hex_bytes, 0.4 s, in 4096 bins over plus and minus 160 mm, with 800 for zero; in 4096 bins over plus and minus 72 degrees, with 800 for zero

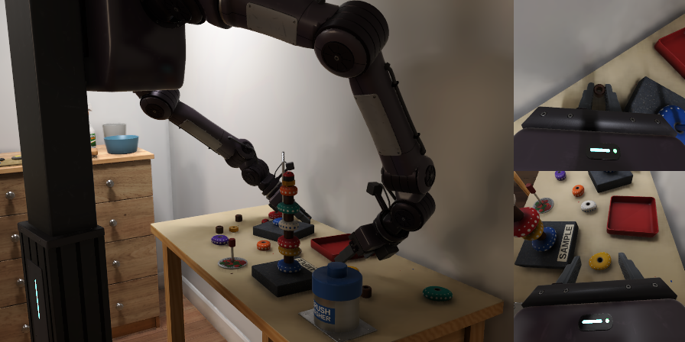R 207 401 1031, -39 68 62, 84 0 54, 71. L 141 438 1437, 73 67 -16, -22 0 -98, 20. Base. Camera 1214, 0 20 98, 100 2 0

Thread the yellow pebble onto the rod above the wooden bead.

8057FC8008008008005BE9D07FC5A886B7F779EFFF800800800
